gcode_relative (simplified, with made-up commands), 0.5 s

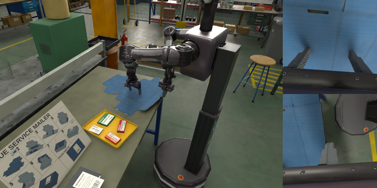R 243 48 897, 10 0 -99, -99 -2 -10, 0. L 473 121 877, 0 -24 -97, 100 1 0, 90. Base. Camera -308 1118 1742, 48 -66 -58, -80 -60 3

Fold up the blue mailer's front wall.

T1 G91 G1 X43.0 Y-1.0 Z30.2 A1.9 B-9.8 C0.2 S0.0
T2 G91 G1 X-0.3 Y0.2 Z0.2 A0.0 B0.0 C0.0 S90.0
